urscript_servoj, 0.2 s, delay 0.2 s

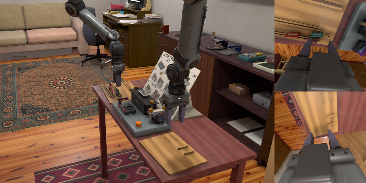R joints -1 76 -72 105 -19 -29 15, 129 -420 172, 0 0 -100, 99 -17 0, 50. L joints 3 42 -59 91 -36 -49 81, 215 226 107, -1 0 -100, -24 -97 1, 56. Torso joints 728. Base. Camera -540 -1175 718, 50 77 -39, 84 -54 1
servoj([-0.0107, 1.3210, -1.2570, 1.8400, -0.3367, -0.5099, 0.2609]) # right
rq_move(118) # right
servoj([0.0476, 0.7248, -1.0352, 1.5890, -0.6322, -0.8545, 1.4087]) # left
rq_move(102) # left
set_torso([0.728])
set_base([0.000, 0.000, 0.0000])

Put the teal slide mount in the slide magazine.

servoj([-0.0102, 1.3201, -1.2568, 1.8396, -0.3373, -0.5103, 0.2611]) # right
servoj([0.0253, 0.7104, -1.0012, 1.5183, -0.5805, -0.8109, 1.4520]) # left
